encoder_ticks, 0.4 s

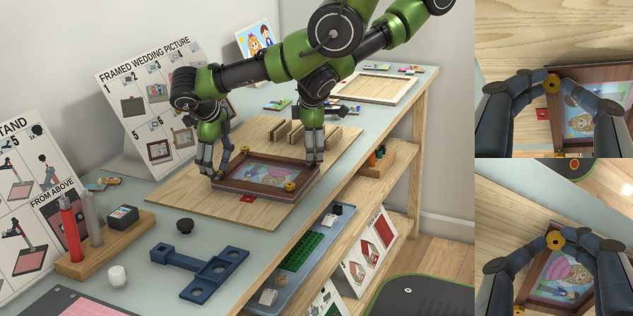R joints -60 13 61 -34 -95 -58, 342 103 52, 0 1 -100, -52 86 1, 16, tips 0 -17 145, 12 17 146, -12 16 146. L joints 12 16 57 37 -89 64, 521 247 53, 1 0 -100, -15 -99 -1, 16, tips 0 16 145, 12 -16 146, -12 -17 146. Torso joints 738. Base. Camera -168 1282 684, 47 -77 -44, -87 -49 -8
1370,2199,2745,1658,970,1389,16,0,-17,145,12,17,146,-12,16,146,2183,2233,2698,2467,1032,2771,16,0,16,145,12,-16,146,-12,-17,146,738,0,0,2048

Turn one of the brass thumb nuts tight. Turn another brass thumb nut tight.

1451,2301,2595,1995,794,1970,1,0,-8,141,12,10,144,-12,11,144,2114,2363,2497,2154,843,2199,1,0,7,141,12,-11,144,-12,-10,144,738,0,0,2048
